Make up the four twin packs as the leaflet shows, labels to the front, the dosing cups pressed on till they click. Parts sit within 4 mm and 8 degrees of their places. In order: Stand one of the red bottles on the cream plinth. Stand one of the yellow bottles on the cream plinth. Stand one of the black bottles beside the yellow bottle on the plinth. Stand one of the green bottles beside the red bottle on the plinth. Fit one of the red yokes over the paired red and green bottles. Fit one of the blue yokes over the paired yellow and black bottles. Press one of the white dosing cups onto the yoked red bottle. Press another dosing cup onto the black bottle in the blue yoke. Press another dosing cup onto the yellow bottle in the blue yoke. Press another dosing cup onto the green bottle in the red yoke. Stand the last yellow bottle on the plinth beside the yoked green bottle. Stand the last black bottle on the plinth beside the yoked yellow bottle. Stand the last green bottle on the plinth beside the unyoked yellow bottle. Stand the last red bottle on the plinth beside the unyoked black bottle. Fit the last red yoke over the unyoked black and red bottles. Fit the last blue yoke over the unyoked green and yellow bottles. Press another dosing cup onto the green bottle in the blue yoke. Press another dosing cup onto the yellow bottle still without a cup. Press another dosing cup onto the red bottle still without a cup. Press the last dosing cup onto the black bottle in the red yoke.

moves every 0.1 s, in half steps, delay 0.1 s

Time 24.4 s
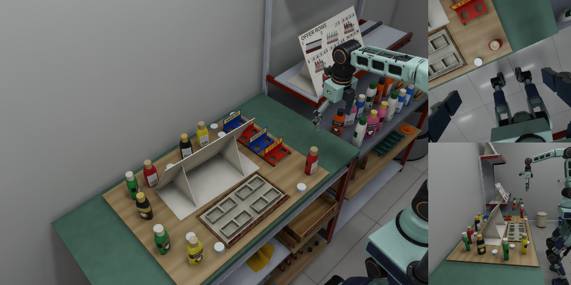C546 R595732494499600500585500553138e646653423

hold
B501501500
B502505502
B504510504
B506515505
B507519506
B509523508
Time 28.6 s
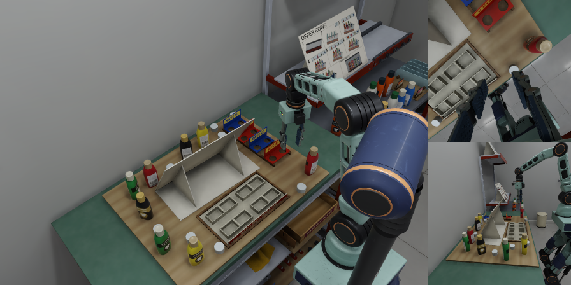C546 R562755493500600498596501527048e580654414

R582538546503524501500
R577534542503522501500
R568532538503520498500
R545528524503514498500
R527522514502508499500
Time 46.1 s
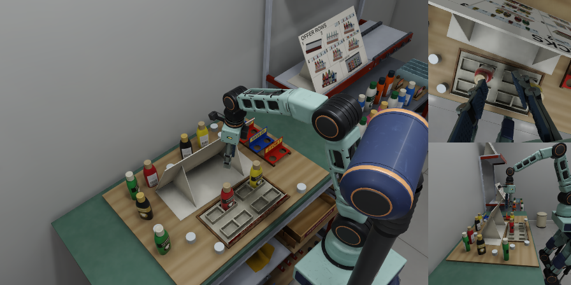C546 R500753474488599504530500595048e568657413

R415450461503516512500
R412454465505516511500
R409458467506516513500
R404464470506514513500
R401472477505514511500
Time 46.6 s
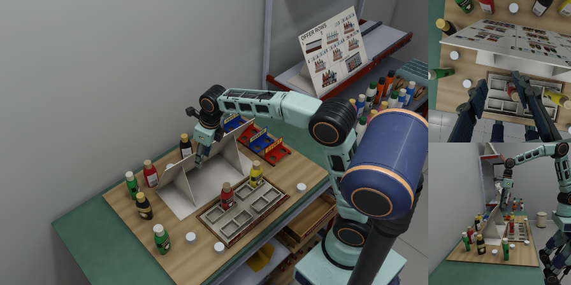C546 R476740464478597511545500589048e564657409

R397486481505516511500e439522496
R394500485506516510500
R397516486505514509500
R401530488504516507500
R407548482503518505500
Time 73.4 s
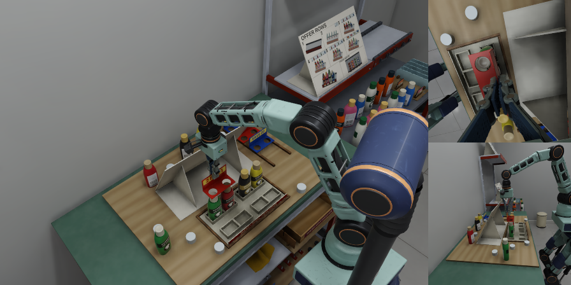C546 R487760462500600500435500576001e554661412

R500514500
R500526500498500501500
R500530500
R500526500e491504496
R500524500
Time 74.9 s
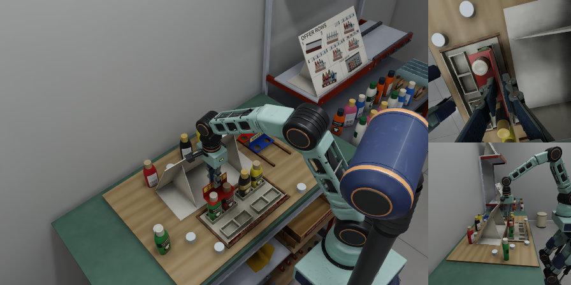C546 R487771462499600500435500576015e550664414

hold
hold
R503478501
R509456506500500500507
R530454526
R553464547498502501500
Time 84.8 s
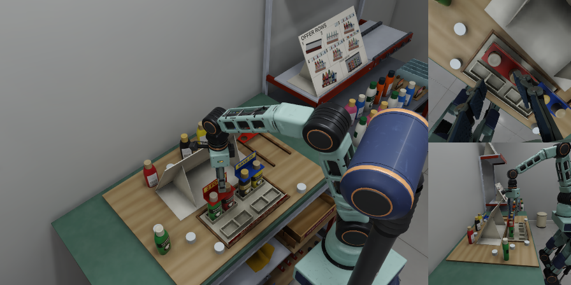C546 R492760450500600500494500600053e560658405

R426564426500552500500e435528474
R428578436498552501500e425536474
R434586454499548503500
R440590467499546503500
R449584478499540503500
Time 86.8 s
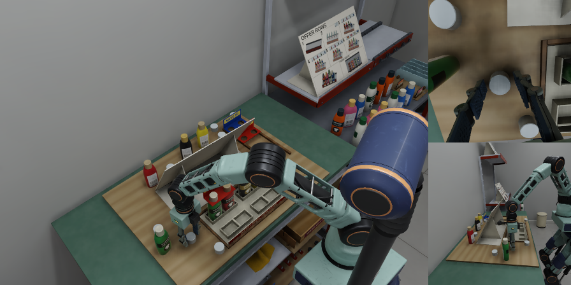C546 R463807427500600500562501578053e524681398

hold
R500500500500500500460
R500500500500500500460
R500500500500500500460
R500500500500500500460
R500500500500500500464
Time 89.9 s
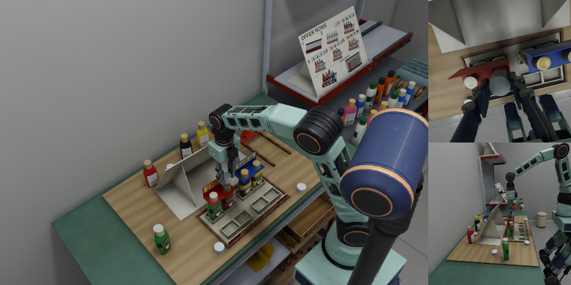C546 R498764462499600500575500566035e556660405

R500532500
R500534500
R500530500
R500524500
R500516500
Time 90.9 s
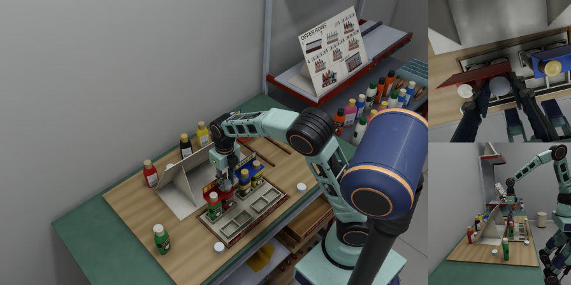C546 R498774462499600500575500566035e552662407

R500524500
R500518500
R500520500
R499522498
hold
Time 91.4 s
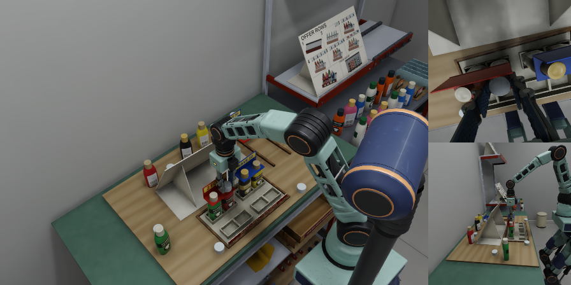C546 R498777462499600500575501566036e550662407

hold
R502510499
R502500499
R500494500
R499490498
R499490498
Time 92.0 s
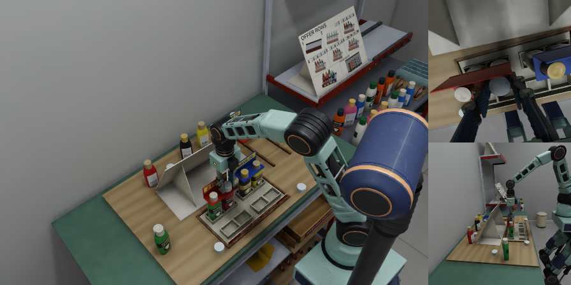C546 R498777462499600500575500566035e551662407

hold
hold
hold
R500504500
R500508500500500500511
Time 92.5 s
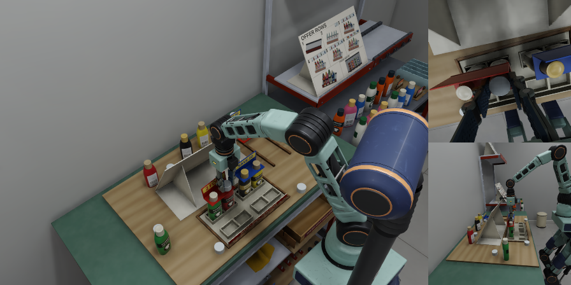C546 R498776462499600500575500566035e551662407

R500508500
hold
hold
hold
hold
R499478498
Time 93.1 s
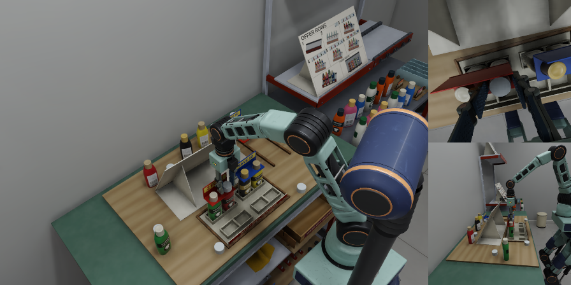C546 R498777462499600500575500566047e550662407

R497458495
R483454476500502500500
R464464454500504500506
R447474437500506500500
R435484430501506502500
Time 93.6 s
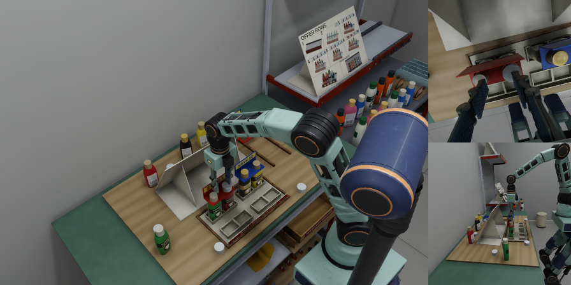C546 R492768455499600500576501565051e554660404

R429498431500504500500e469512472
R422508438500504500500e454522475
R416518451501504502500
R411528463
R409536479502502503500
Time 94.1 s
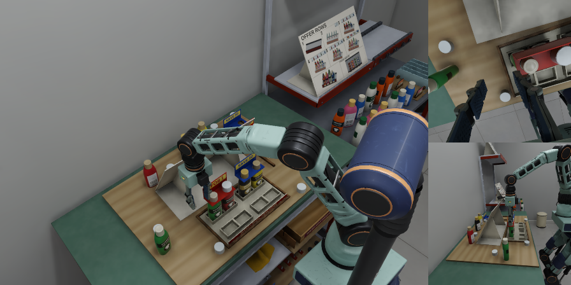C546 R472769439499600501579500561053e545665398

R407542490
R409546497502500503500
R411552504502496503500
R415556503
R418560504498494501500
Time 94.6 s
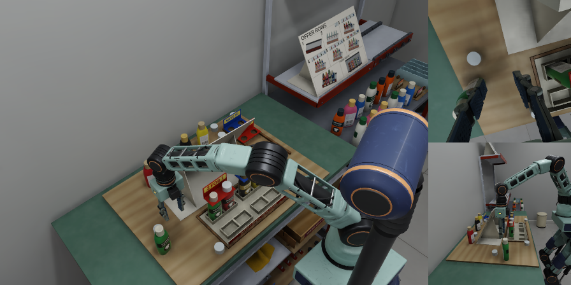C546 R447781437498600503579500562053e525680399

R427558500497492499500
R442554501496492500500
R461544501496494500500
R479532504
R491516501
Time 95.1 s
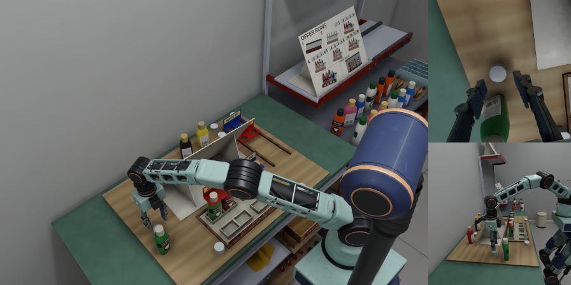C546 R432795436500600500575500566053e511701405

hold
hold
hold
hold
R500514500
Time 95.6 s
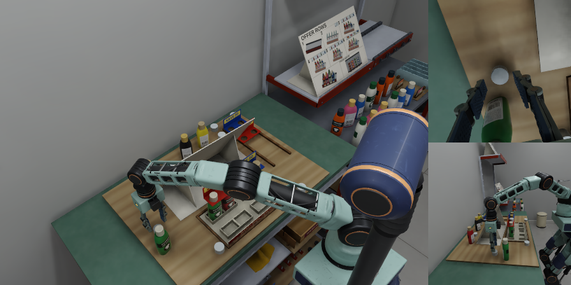C546 R431796436499600500575501566053e510703405

R499530503
R499540503
R500542500
R502534499
R500526500
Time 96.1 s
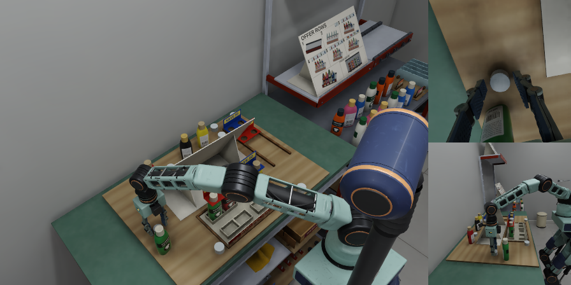C546 R431805436500600500575501566053e509706406

hold
R500504500
hold
hold
R500500500500500500460
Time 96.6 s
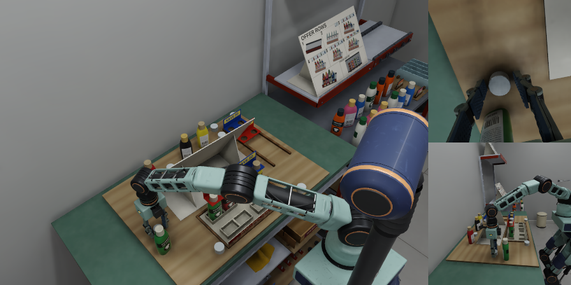C546 R431807437499600500575501566053e508708406

R500500500500500500460
R500500500500500500460
R500500500500500500460
R500500500500500500490
R500500500500500500490
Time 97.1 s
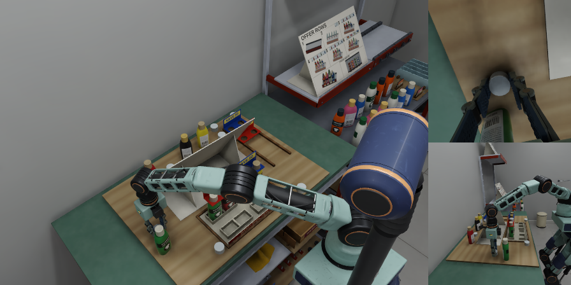C546 R431807436499600500575501566036e509708406

R500494500500500500490
R503474501
R512448500
R535428500500502500500e531436481
R561418500500504500500
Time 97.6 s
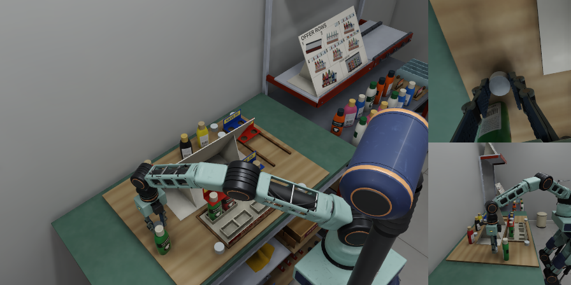C546 R433800436499600500575501566035e510704405

R579418498500506500500
R584426500501506497500
R588432502
R593438506501502497500
R595442509
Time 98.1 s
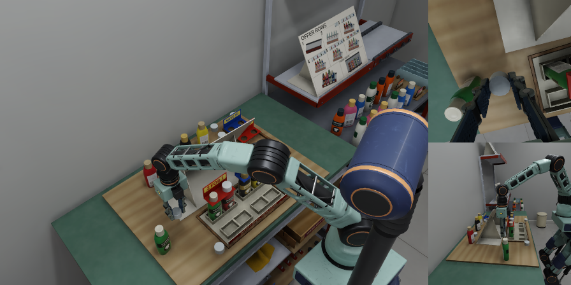C546 R455779437498600501578501563035e527679400

R598444514500500496500
R600452525
R600460537498498497500
R599470549498496497500
R592478558
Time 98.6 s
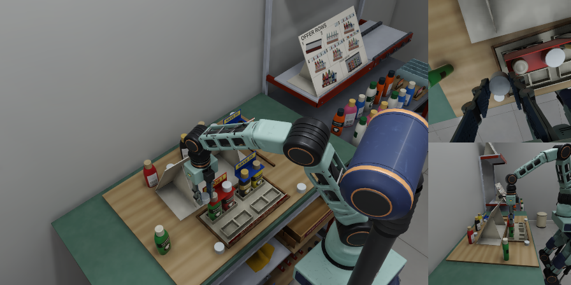C546 R481766443498600500577501563035e548663399

R584486568498498497500
R581490577e525490518
R577494582501498497500e516494518
R575494583502496499500e514496522
R568496580
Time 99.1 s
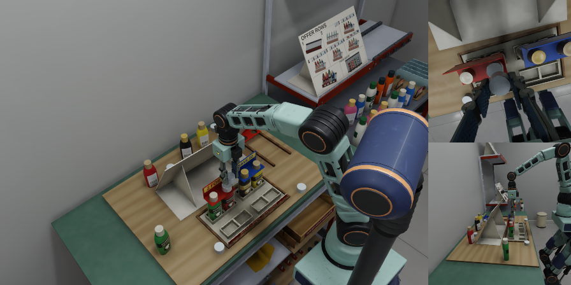C546 R503763463500600499576501565035e559658405

R559498572502498499500
R544504555
R525510534
R511508517
hold
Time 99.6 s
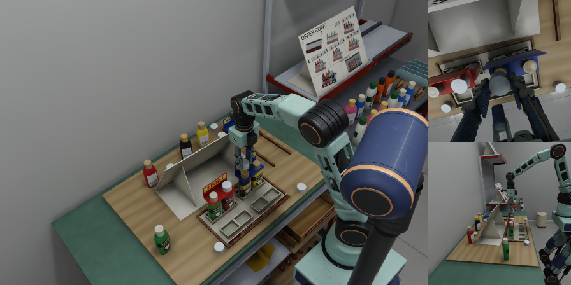C546 R516764478500600500575500566035e559659411

hold
hold
R500514500
R501530497
R499536498501500502500
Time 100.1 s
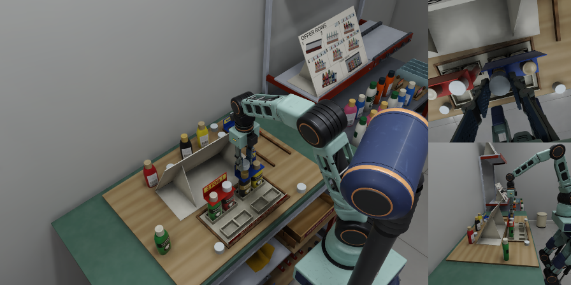C546 R516766478500600500575500566035e559659411

R500532500
R500526500
R500522500
R500512500
hold
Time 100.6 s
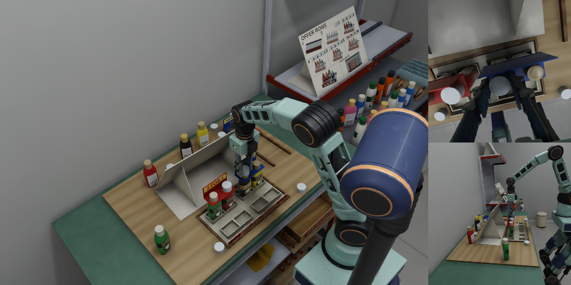C546 R515774478499600500575500566035e556661413

R500500500
hold
R500502500
R500510500
R500520500
R500524500
R500520500
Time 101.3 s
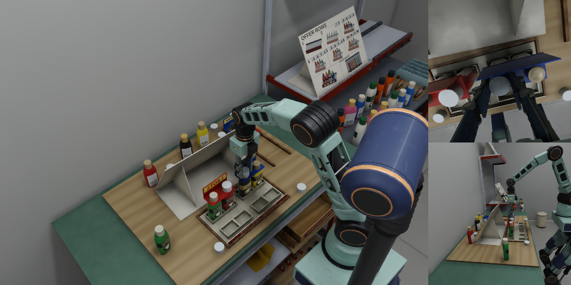C546 R515776478499600500575500566035e555661413

R500520500
R500522500
R500522500
R500520500
R500512500
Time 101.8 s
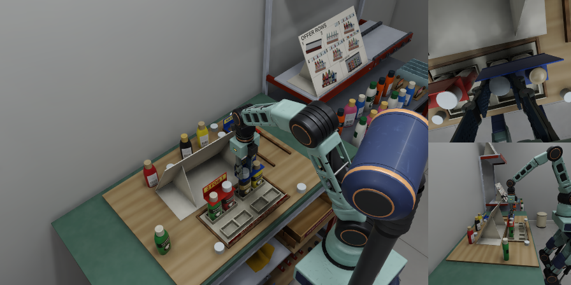C546 R515777478499600501575500566035e554662414

R502502499
R502494499
R500490500
R498490501
hold
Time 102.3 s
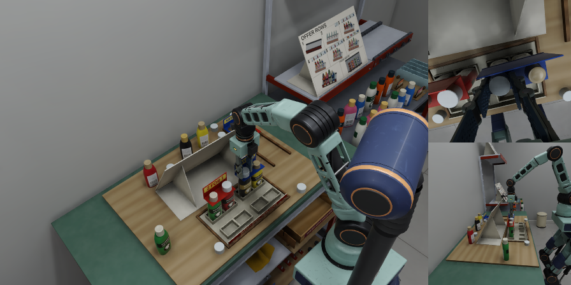C546 R515776478499600500575500566035e555661413

hold
R502504499
R500508500500500500511
R500506500
hold
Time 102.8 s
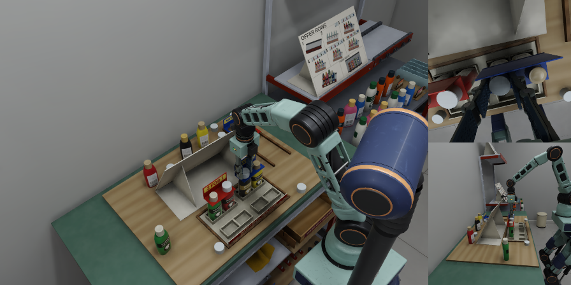C546 R515777478499600500575500566041e555661413

hold
hold
hold
R502480499
R504462495
R522472479500498500500
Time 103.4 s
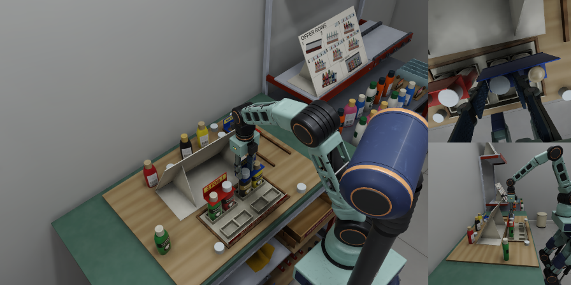C546 R516774478499600501575500566047e556661413

R544494468500496500506
R568516472
R584530488
R593538506
R596540518
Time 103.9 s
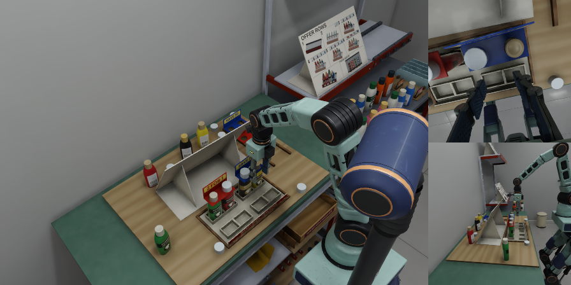C546 R532776473499600501574500568053e567656409

R598544522499502498500e500504519
R594546519
R592544516
R597542516
R589538515
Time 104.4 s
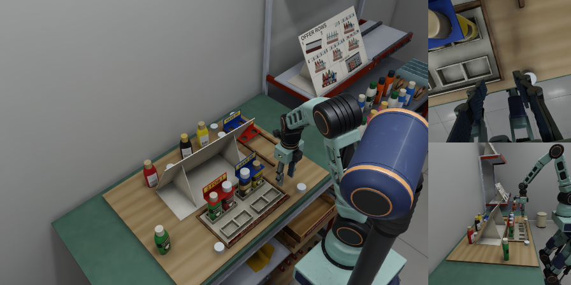C546 R558788478499600500574501567053e568657415

R578534515500502500500
R555530513
R532524506
R514512503501500497500
R503504501
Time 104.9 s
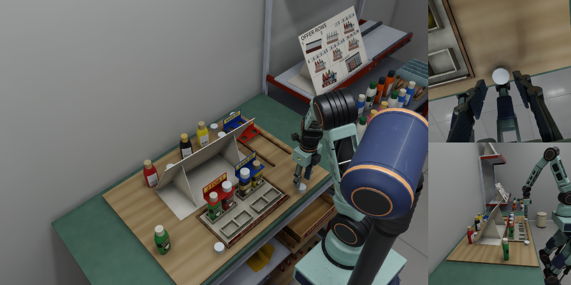C546 R573796481499600500575501566053e569659424

hold
R500500500
R500502500
R500514500
R500528500
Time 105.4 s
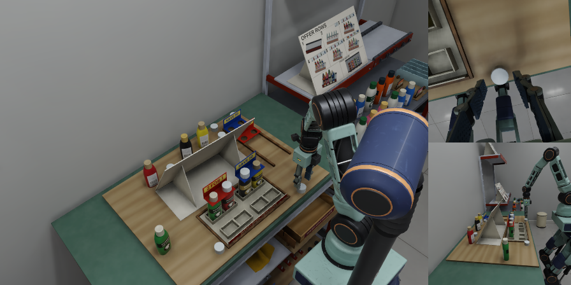C546 R573797481500600500575500566053e569660424

R500540500
R500540500
R500534500
R500524500
R500512500
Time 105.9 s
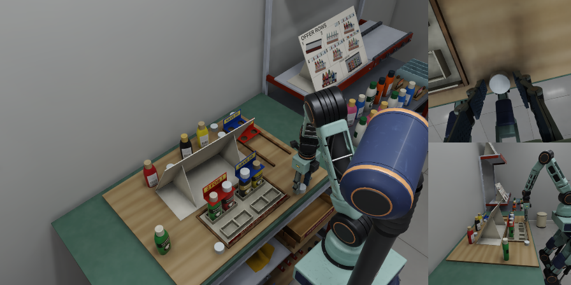C546 R573806481500600500575500566053e566663432

hold
hold
hold
R502500499500500500460
R502500499500500500460
R500500500500500500460
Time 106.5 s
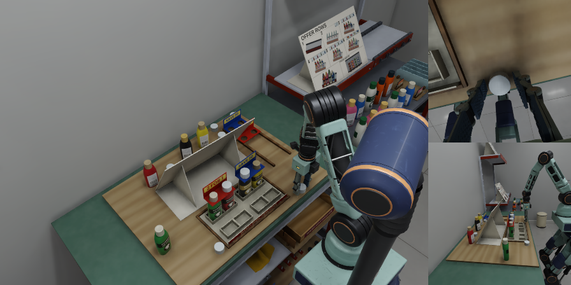C546 R574807481500600500575500566041e566664433

R499500498500500500460
hold
R500500500
R497488502
R491466501
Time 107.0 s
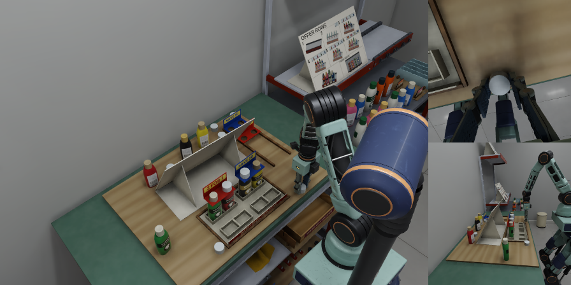C546 R573807481500600500575500566036e566664433

R473446502
R448432504
R429428506
R423426508
R421424509500498500500e498490459
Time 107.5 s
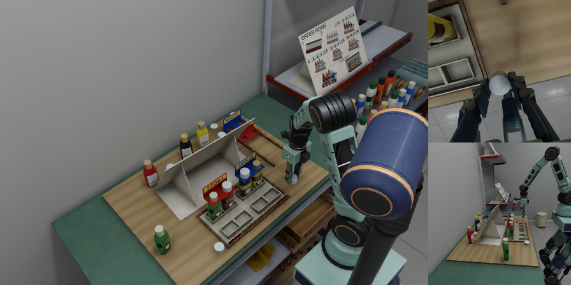C546 R561791482500600500575500566036e567659421

R422424511
R421424509
R420428512
R421434516
R423446520
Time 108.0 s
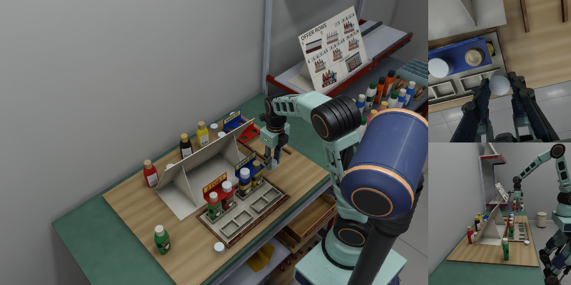C546 R540770485500600501574500567036e567657413

R434466519
R454486517
R471498511
hold
R498500501500502500500
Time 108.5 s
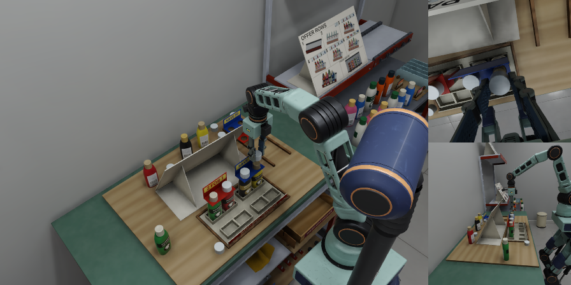C546 R528764489500600500574500567036e561659415

hold
hold
R500516500
R500530500
R500536500501500502500
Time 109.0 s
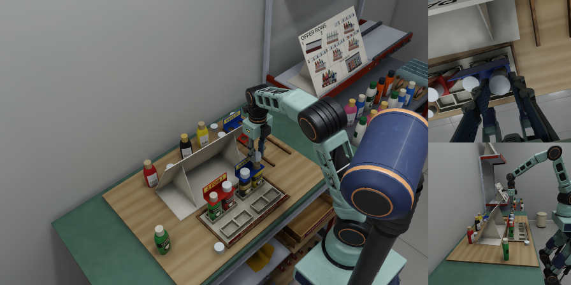C546 R528766489500600500575500566036e560660415

R500534500
R502528499
R502520499
R500512500
R500504500
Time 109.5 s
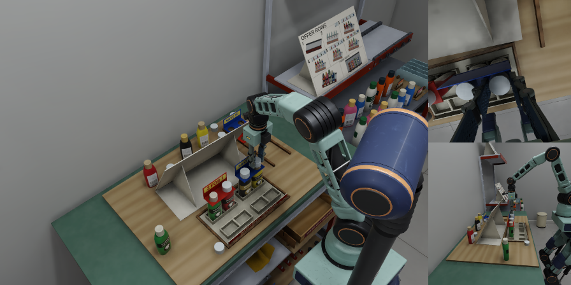C546 R528774489499600500575500566036e558661417

hold
hold
R500510500
R500522500
R500524500
R500518500
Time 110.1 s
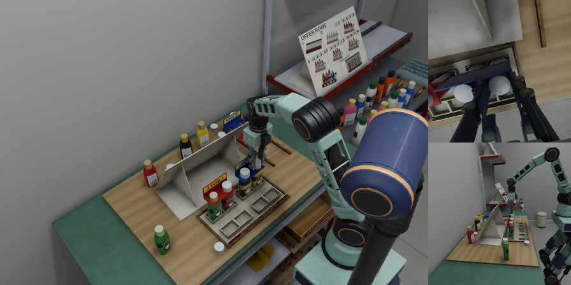C546 R528776489499600500575500566036e556662418

R500522500
R500524500
hold
R500516500
R500506500
